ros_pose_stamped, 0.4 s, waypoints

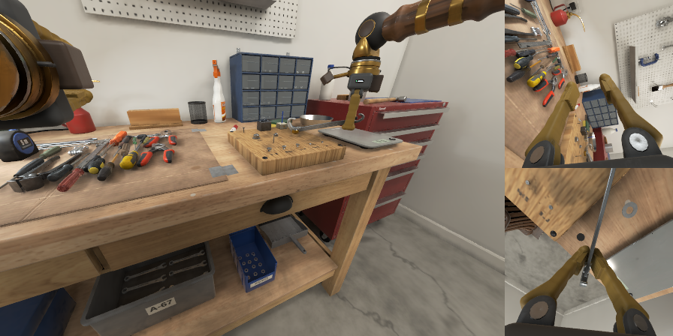R 498 -471 72, -5 8 -100, 56 -83 -9, 0. L 481 80 183, 100 5 0, 0 0 100, 36. Camera 173 -37 172, 82 -36 -44, -40 -92 1
right_pose: {position: {x: 0.4984, y: -0.4707, z: 0.0725}, orientation: {x: -0.955, y: -0.292, z: 0.013, w: 0.044}}
right_gripper: {position: 0.0000}
left_pose: {position: {x: 0.4813, y: 0.0803, z: 0.1831}, orientation: {x: 0.486, y: 0.513, z: 0.514, w: 0.486}}
left_gripper: {position: 0.0360}

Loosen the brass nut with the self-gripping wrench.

right_pose: {position: {x: 0.4775, y: -0.4255, z: 0.0673}, orientation: {x: -0.983, y: -0.120, z: 0.016, w: 0.138}}
right_gripper: {position: 0.0008}
left_pose: {position: {x: 0.4814, y: 0.0805, z: 0.1831}, orientation: {x: 0.486, y: 0.513, z: 0.513, w: 0.486}}
